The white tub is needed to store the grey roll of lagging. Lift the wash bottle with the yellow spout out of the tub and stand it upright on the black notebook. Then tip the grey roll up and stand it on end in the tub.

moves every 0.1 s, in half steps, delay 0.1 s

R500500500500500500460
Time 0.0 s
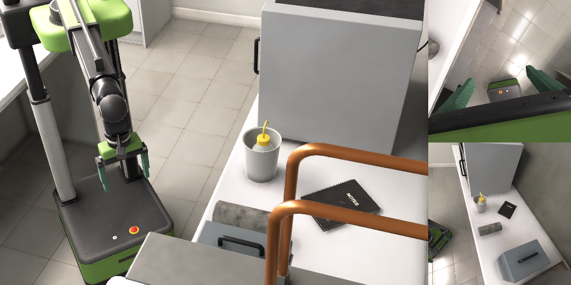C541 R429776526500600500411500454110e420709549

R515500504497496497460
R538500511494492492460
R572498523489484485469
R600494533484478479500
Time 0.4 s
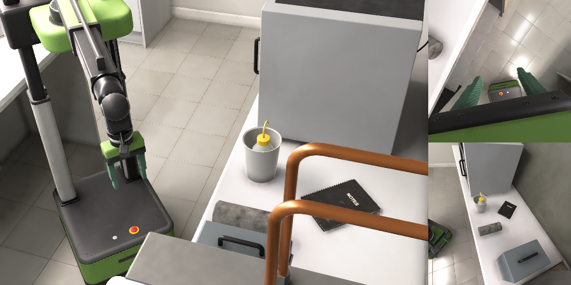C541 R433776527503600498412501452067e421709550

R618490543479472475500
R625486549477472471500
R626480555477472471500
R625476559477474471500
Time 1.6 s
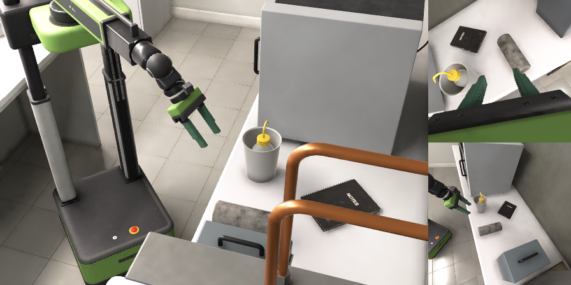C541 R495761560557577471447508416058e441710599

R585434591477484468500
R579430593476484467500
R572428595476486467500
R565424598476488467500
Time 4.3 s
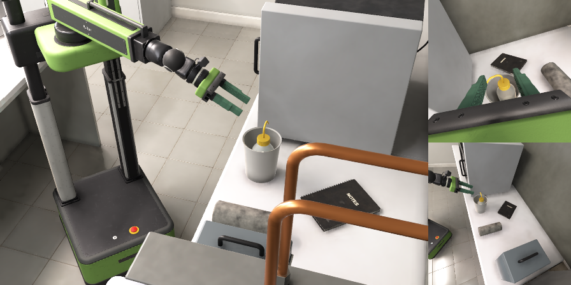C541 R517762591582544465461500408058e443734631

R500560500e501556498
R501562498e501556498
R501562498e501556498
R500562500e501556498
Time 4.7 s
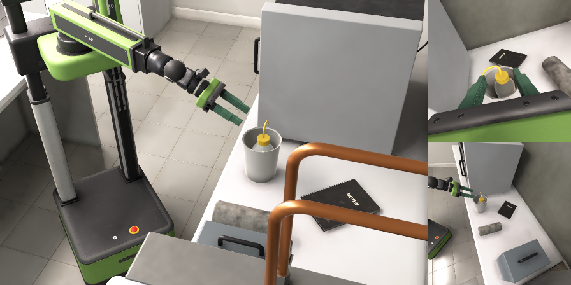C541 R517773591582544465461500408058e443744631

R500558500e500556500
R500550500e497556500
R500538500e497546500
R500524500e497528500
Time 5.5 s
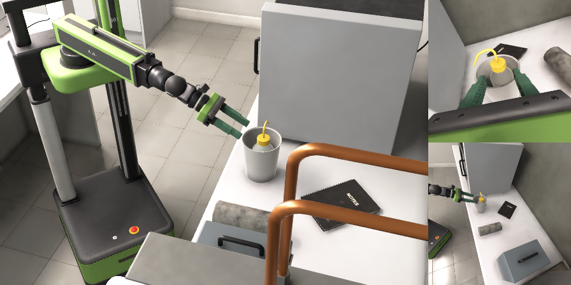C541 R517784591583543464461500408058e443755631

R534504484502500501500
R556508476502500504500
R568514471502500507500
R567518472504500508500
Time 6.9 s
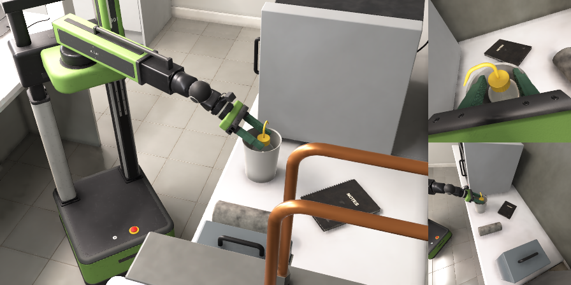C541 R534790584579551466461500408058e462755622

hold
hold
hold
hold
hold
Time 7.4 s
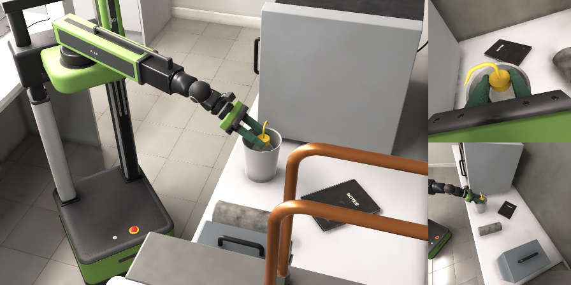C541 R534789584579551466461500408042e462755622

R500500500500500500491
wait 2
R500496500
R500488500e501488498
R500474500e501474498
R500458500e500460500
R500444500e497450500
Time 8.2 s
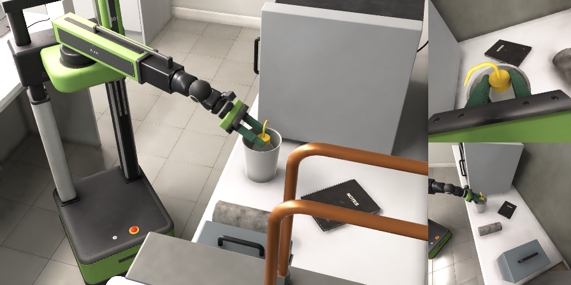C541 R534787584579551466461500408041e462752622

R500430500e496446502
R500430500e495444503
R497432500e496444502
R497434500e497444500
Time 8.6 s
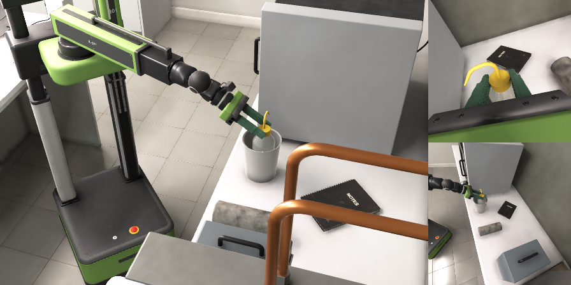C541 R534777584580550466461500408041e462742622

R500436500e497444500
R500436500e499444502
R500438500e500444500
R499438502e499444502
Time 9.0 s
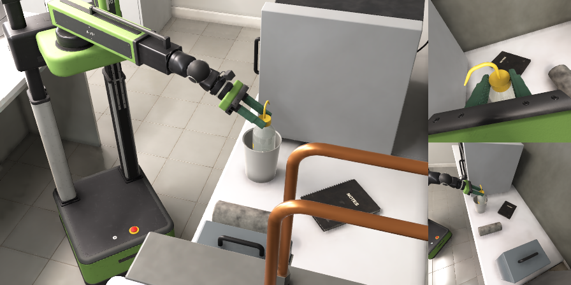C541 R534766583580550466461500408041e461732622

R499440502e500444500
R499436502e497444500
R500436500e497444500
R500440500e500444500
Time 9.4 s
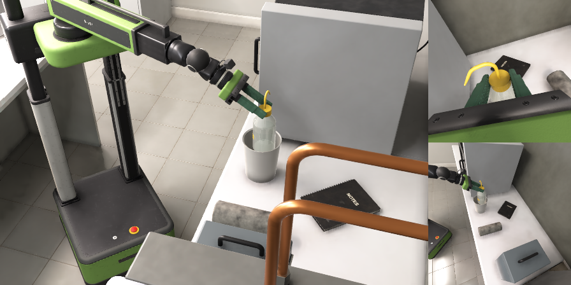C541 R534757584580550466461500408041e461722622

R500448500e503444497
R500462500e504456498
R500478500
hold
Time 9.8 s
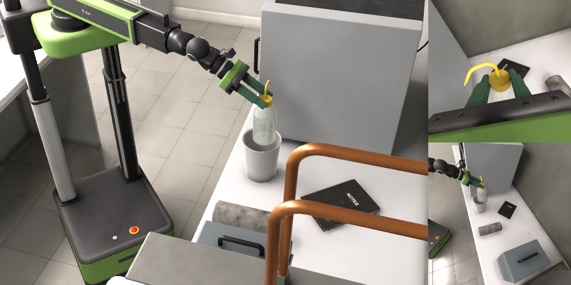C541 R534748584579551466461500408041e462714622

hold
R510498490
R526498478500502500500
R547498459500506500500
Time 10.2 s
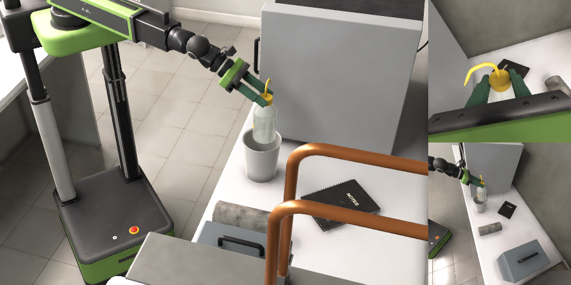C541 R535748583579551466461500408041e462714622

R565498447500508500500
R579498436500510500500
R587496429500510500500
R592496426500512500500
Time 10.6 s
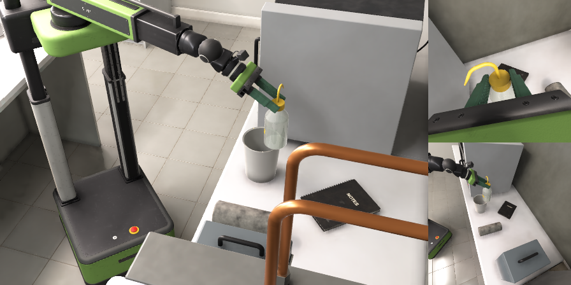C541 R545748575578551463457500410041e473714615

R595496426500512500500
R598496428500512500500
R598496428500510500500
R598498428498510499500
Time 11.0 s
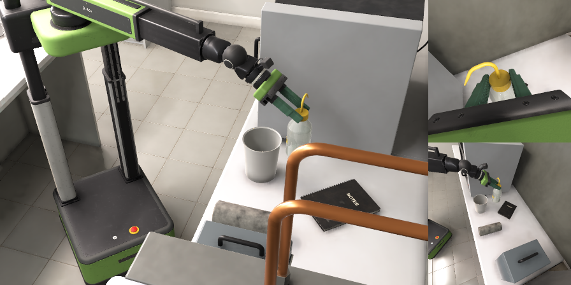C541 R564748560574552457450500413041e496713603

R597498430498510499500
R592498436498512499500
R583498444500510497500
R568498455500508497500
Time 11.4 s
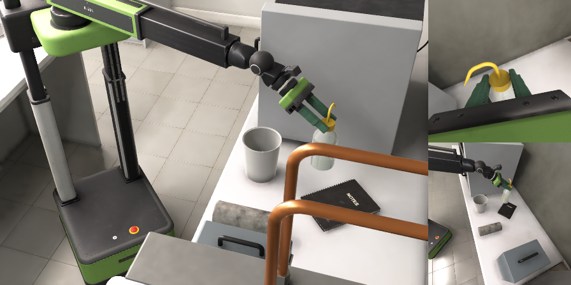C541 R580748548571552453445500417041e514713594

R551498467500506497500
R529496480500504500500
hold
hold
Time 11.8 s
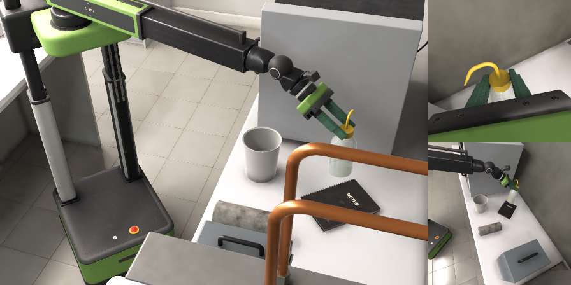C541 R589748543570551450442500418041e521714591

hold
R499498502
R500504500
R500516500e500516500
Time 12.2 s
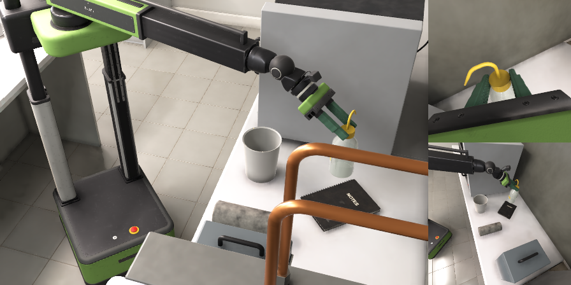C541 R589748543570551450442500419041e522714591

R499532502e500534500
R499548502e500546500
R499560502e501554498
R500566500e503556497
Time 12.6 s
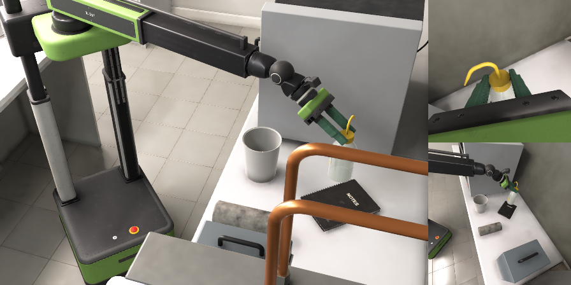C541 R589754543570551450442500419041e522718591

R500566500e503556497
R498562499e501556498
R497560500e500556500
R497558500e499556502
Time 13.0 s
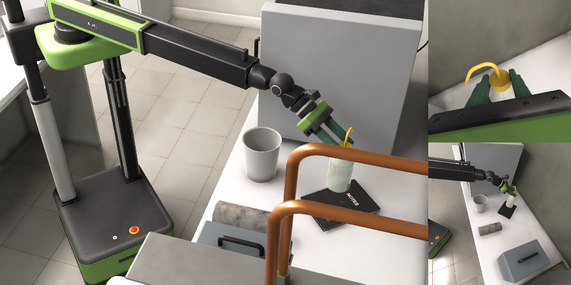C541 R589766543569553451442500419041e522731590

R499558502e500556500
R499558502e500556500
R499558502e500556500
R499560502e500556500
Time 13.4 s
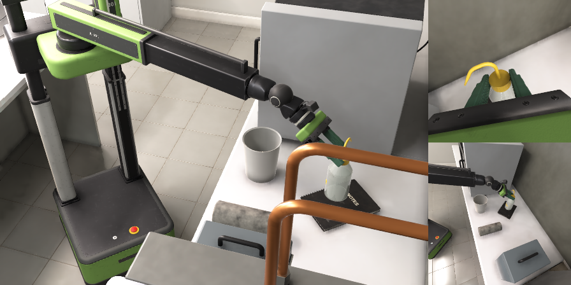C541 R589775543569552451442500419041e522738590

R500558500e500556500
R500554500e500556500
R500544500e496554502
R499530502e496538502
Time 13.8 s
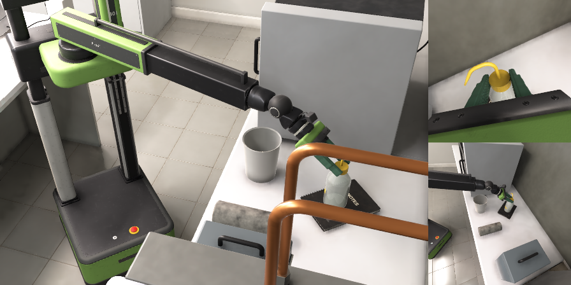C541 R589786543570552450442500419041e522751590

Re499520502
hold
hold
hold
hold
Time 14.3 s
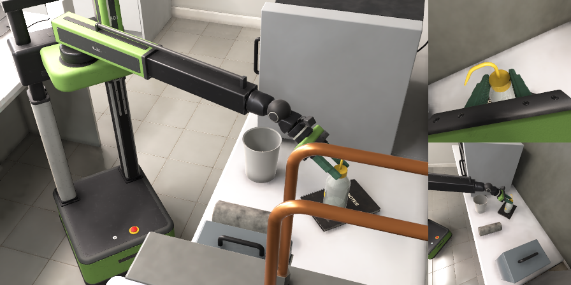C541 R589787543570551450442500419041e522753591

hold
hold
hold
R500500500500500500517
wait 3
R493500505
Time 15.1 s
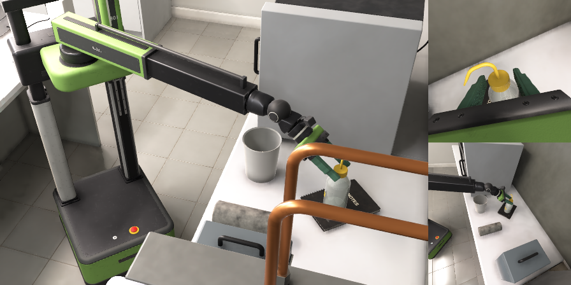C541 R589787543570551450442500419058e522753591

R479498513
R457494527498500499500
R436490540498500496500
R413488537497498495540
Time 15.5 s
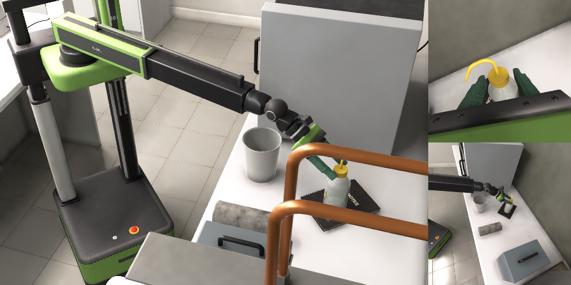C541 R585787546570550450442500419058e515753595

R395484517495494493540
R385484488495490493540
R385482467495486493536
R384490456497484495500
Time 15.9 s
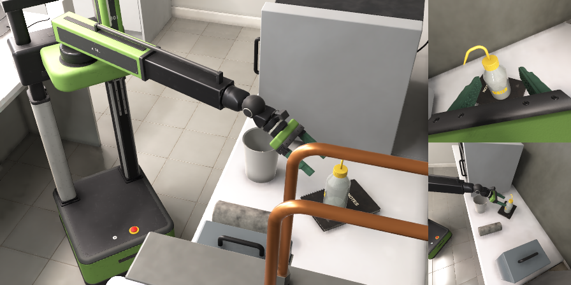C541 R569784549573547451444500417088e500753597

R381498456498484499500
R378512459503486505500
R377526466507486511500
R378540472509488518500
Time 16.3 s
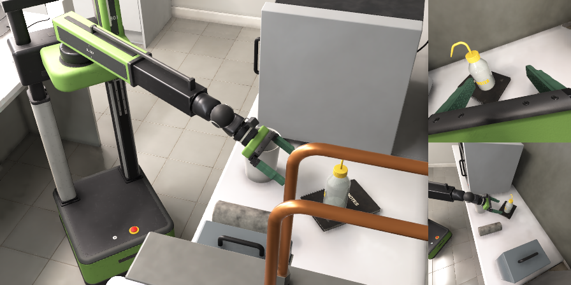C541 R546784541578546458453500412110e474753585

R379552477512488523500
R379558480511490527500
R378560485513490529500
R375560488511490530500
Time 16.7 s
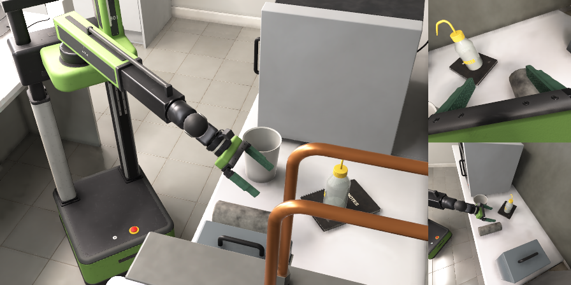C541 R525792537574559467460500409110e458753577

R374558489513490531500
R373556491511492530500
R371552492511492530500
R382544496511492527500
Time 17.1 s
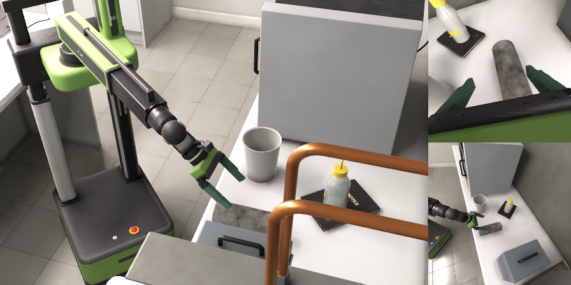C541 R503802535564573476465500406110e444753572

R402536497508494522500
R432524498506496515500
R466514500502498510500
hold
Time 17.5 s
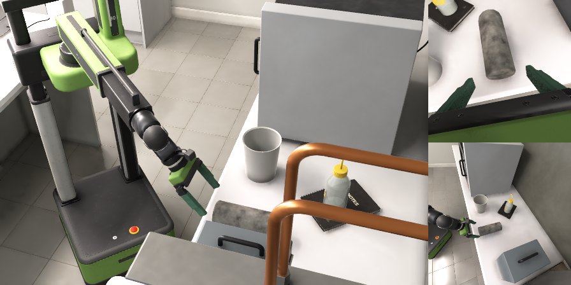C541 R488807535557580481468500405110e437753569

hold
hold
hold
R500506500
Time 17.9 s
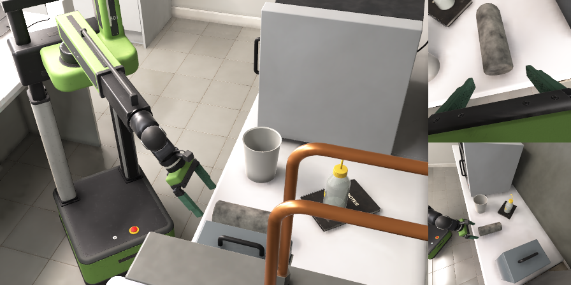C541 R486808535555582482469500405110e437753569

R500518500e500518497
R500536500e501536498
R501550498e503548497
R501556498e501554498
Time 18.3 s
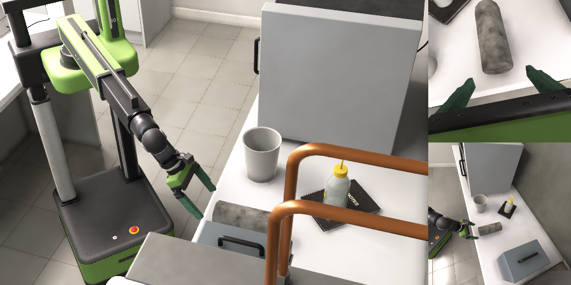C541 R486811535555582482469500405110e437756569

R500550500e500550497
R500534500e498534499
hold
hold
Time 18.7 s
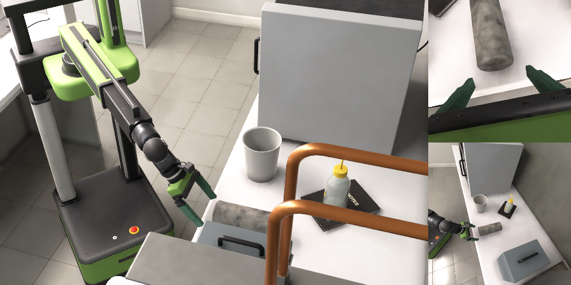C541 R486819534555581482469500405110e437765569

hold
R518504494503500503500
R539508488503500505500
R559512482504500508500
R566514479502500510500
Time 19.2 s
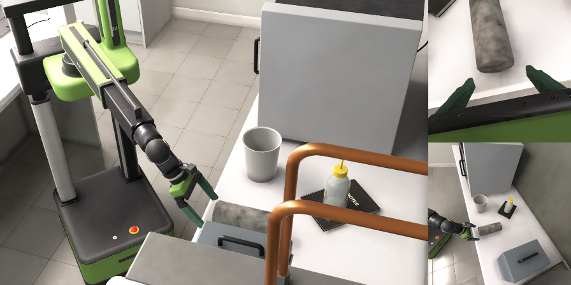C541 R488820534554582483469500405110e440765567

R561512483502500510500
R547508487502500507500
R529504493
hold
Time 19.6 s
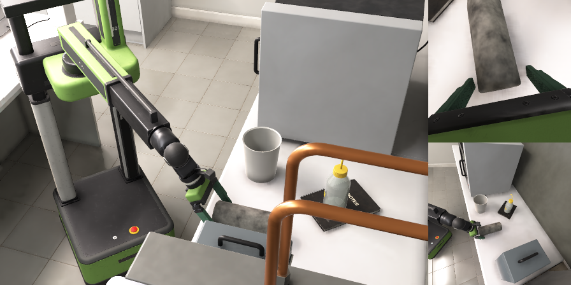C541 R499822531549585484469500405110e452765562

R503500500
R500500500500500500460
R500500500500500500460
R500500500500500500460
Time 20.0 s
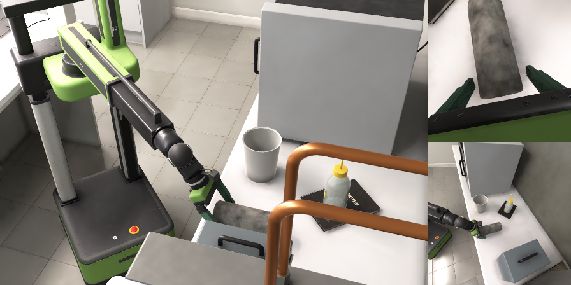C541 R501822530549586484469500405105e454765562

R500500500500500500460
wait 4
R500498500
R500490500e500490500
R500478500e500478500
